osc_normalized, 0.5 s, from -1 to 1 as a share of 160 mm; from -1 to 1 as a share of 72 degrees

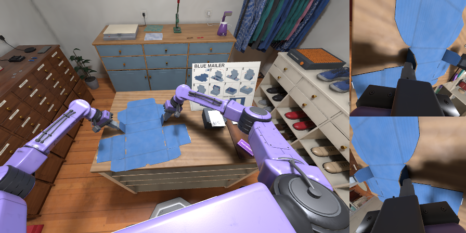R 597 -94 913, 2 50 -87, -4 -87 -50, 0. L 610 183 913, -2 -50 -87, -4 -87 50, 0. Base. Head -16 52. Camera 122 -21 1537, 59 -17 -79, -27 -96 0

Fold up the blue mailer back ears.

[0.016, 0.306, -0.118, -0.086, 0.004, 0.001, 1.00, -0.011, -0.304, -0.121, 0.088, -0.008, 0.000, 1.00, 0.000, 0.000, 0.000, 0.000, 0.000]
